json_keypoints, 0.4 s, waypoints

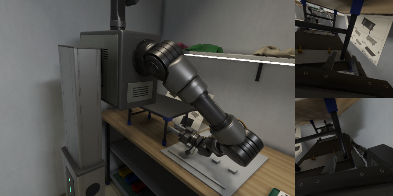R 372 -84 142, -15 98 16, -99 -15 0, 46. L 531 383 140, 38 -90 18, 92 39 0, 46. Base. Camera -337 -663 573, 63 73 -29, 77 -64 6
{"right": {"points": [389.4, -200.9, 121.8, 404.3, -78.9, 141.6, 338.7, -88.9, 141.5]}, "left": {"points": [484.6, 491.7, 117.4, 561.2, 396.1, 139.4, 500.1, 370.2, 139.7]}, "base": [0.0, 0.0, 0.000]}

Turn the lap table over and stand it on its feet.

{"right": {"points": [393.7, -228.6, 117.1, 408.5, -106.6, 136.9, 342.9, -116.7, 136.9]}, "left": {"points": [472.8, 519.5, 111.3, 549.4, 424.0, 133.7, 488.3, 398.1, 134.0]}}
